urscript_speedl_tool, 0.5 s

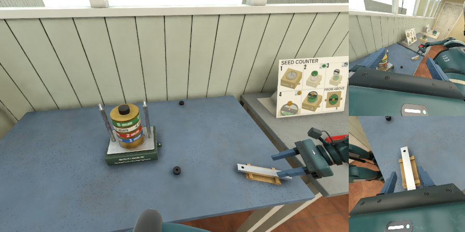R 361 472 295, -72 68 15, 21 1 98, 56. L -297 55 85, 77 16 61, 62 3 -79, 110. Base. Head -8 40. Camera 546, 0 64 77, 100 0 0

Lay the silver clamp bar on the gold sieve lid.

speedl(in_tool([-0.020, 0.002, 0.070, 0.02, 0.00, 0.00]), a=5) # right
rq_move(124) # right
speedl(in_tool([0.000, 0.000, 0.000, 0.00, 0.00, 0.00]), a=5) # left
rq_move(0) # left
set_base([0.000, 0.000, 0.000])
set_head([0.00, 0.00])
